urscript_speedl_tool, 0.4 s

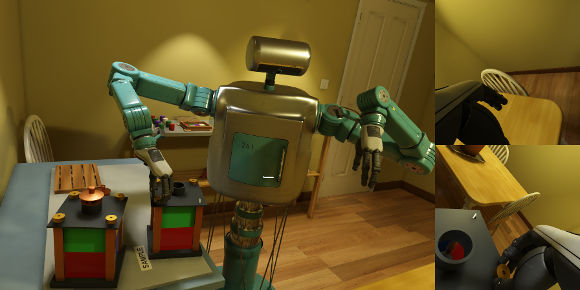R -117 404 774, -1 100 1, 69 1 -72, 18, tips 15 30 124, 23 63 125, 6 63 125. L 434 284 801, 0 100 0, 16 0 99, 96, tips 15 12 123, 21 -106 124, 4 -106 125. Base. Camera 1384, 3 29 96, 99 -11 0

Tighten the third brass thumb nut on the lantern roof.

speedl(in_tool([0.001, 0.000, 0.000, 0.00, 0.01, 1.29]), a=5) # right
rq_move(247) # right
set_thumb([0.000, 0.000, 0.000]) # right
set_index([0.000, 0.000, 0.000]) # right
set_middle([0.000, 0.000, 0.000]) # right
speedl(in_tool([0.000, 0.000, 0.000, 0.00, 0.00, 0.00]), a=5) # left
rq_move(0) # left
set_thumb([0.000, 0.000, 0.000]) # left
set_index([0.000, 0.000, 0.000]) # left
set_middle([0.000, 0.000, 0.000]) # left
set_base([0.000, 0.000, 0.000])
